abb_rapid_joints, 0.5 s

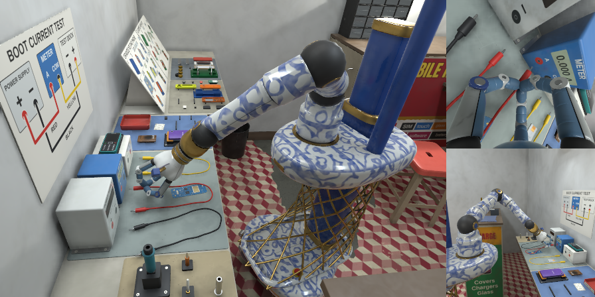R joints -44 58 -50 110 141 19 -33, 659 -17 44, 67 -22 -71, 5 -94 34, 1, tips 0 -10 132, 5 3 130, -8 6 133. Torso joints 520. Base. Camera 742 639 622, -37 -74 -56, -91 42 5
MoveAbsJ [-43.8,58.1,-50.2,110.4,141.0,18.5,-33.3], vmax, fine, tool0;
g_MoveTo 1.2;
Set_thumb [0.0,-9.9,132.0];
Set_index [5.3,2.8,129.9];
Set_middle [-7.7,6.2,132.5];
Set_torso [520.4];
Set_base [0.0,0.0,0.0];

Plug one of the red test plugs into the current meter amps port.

MoveAbsJ [-42.9,59.5,-49.8,107.5,141.8,16.2,-31.9], vmax, fine, tool0;
g_MoveTo 0.0;
Set_thumb [0.0,-3.8,128.0];
Set_index [-1.0,-0.3,125.1];
Set_middle [0.7,-0.4,125.5];
Set_base [0.2,0.0,0.0];
